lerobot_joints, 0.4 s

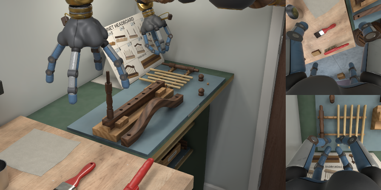R joints -9 81 100 66 80 95 97, 669 -498 136, -37 13 -92, 85 44 -28, 27, tips 0 -23 179, 23 0 179, 0 24 178, -23 0 179. L joints 54 102 -95 88 -78 85 -57, 746 382 350, 0 0 -100, 0 -100 0, 195, tips 0 110 179, 110 0 179, 0 -110 179, -110 0 179. Torso joints 456. Base. Camera 399 1294 777, 18 -88 -44, -98 -20 -1
{"right_j1.pos": -8.6, "right_j2.pos": 80.8, "right_j3.pos": 100.1, "right_j4.pos": 65.8, "right_j5.pos": 80.3, "right_j6.pos": 95.1, "right_j7.pos": 97.4, "right_grip.pos": 14, "right_thumb_x.pos": 0.0, "right_thumb_y.pos": -23.4, "right_thumb_z.pos": 178.6, "right_index_x.pos": 23.4, "right_index_y.pos": -0.1, "right_index_z.pos": 178.8, "right_middle_x.pos": -0.5, "right_middle_y.pos": 23.6, "right_middle_z.pos": 178.2, "right_ring_x.pos": -23.3, "right_ring_y.pos": -0.3, "right_ring_z.pos": 178.9, "left_j1.pos": 54.1, "left_j2.pos": 101.8, "left_j3.pos": -95.1, "left_j4.pos": 88.2, "left_j5.pos": -78.1, "left_j6.pos": 85.1, "left_j7.pos": -56.9, "left_grip.pos": 100, "left_thumb_x.pos": 0.0, "left_thumb_y.pos": 109.7, "left_thumb_z.pos": 178.8, "left_index_x.pos": 109.8, "left_index_y.pos": 0.0, "left_index_z.pos": 178.8, "left_middle_x.pos": 0.0, "left_middle_y.pos": -109.8, "left_middle_z.pos": 178.8, "left_ring_x.pos": -109.8, "left_ring_y.pos": 0.0, "left_ring_z.pos": 178.8, "t1.pos": 455.9, "forward.pos": 0.0, "left.pos": 0.0, "turn_left.pos": 0.0}

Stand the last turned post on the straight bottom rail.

{"right_j1.pos": 0.2, "right_j2.pos": 77.4, "right_j3.pos": 100.3, "right_j4.pos": 55.4, "right_j5.pos": 80.4, "right_j6.pos": 93.9, "right_j7.pos": 99.3, "right_grip.pos": 14, "right_thumb_x.pos": 0.0, "right_thumb_y.pos": -23.5, "right_thumb_z.pos": 178.6, "right_index_x.pos": 23.5, "right_index_y.pos": -0.1, "right_index_z.pos": 178.9, "right_middle_x.pos": -0.4, "right_middle_y.pos": 23.6, "right_middle_z.pos": 177.4, "right_ring_x.pos": -23.1, "right_ring_y.pos": -0.3, "right_ring_z.pos": 178.9, "left_j1.pos": 54.1, "left_j2.pos": 101.8, "left_j3.pos": -95.1, "left_j4.pos": 88.1, "left_j5.pos": -78.1, "left_j6.pos": 85.2, "left_j7.pos": -57.0, "left_grip.pos": 100, "left_thumb_x.pos": 0.0, "left_thumb_y.pos": 109.8, "left_thumb_z.pos": 178.8, "left_index_x.pos": 109.9, "left_index_y.pos": 0.0, "left_index_z.pos": 178.8, "left_middle_x.pos": 0.0, "left_middle_y.pos": -109.9, "left_middle_z.pos": 178.8, "left_ring_x.pos": -109.8, "left_ring_y.pos": 0.0, "left_ring_z.pos": 178.8, "t1.pos": 456.0, "forward.pos": 0.0, "left.pos": 0.1, "turn_left.pos": 0.0}
